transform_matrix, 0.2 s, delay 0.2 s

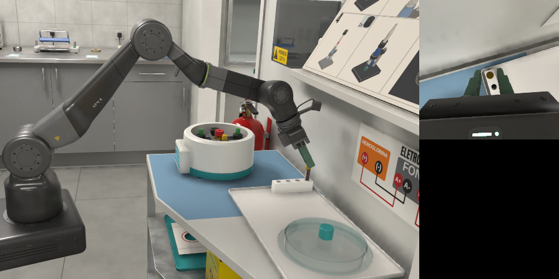R 782 -274 96, 45 -24 -86, -45 -89 1, 30. Base. Camera -16 -1128 532, 45 83 -32, 88 -46 5
matrix: 0.768 -0.450 0.455 0.782 -0.383 -0.893 -0.237 -0.274 0.513 0.008 -0.858 0.096; gripper: 0.030
base: 0.000 0.000 0.000

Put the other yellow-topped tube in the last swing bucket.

matrix: 0.768 -0.450 0.455 0.782 -0.382 -0.893 -0.238 -0.275 0.514 0.009 -0.858 0.090; gripper: 0.009
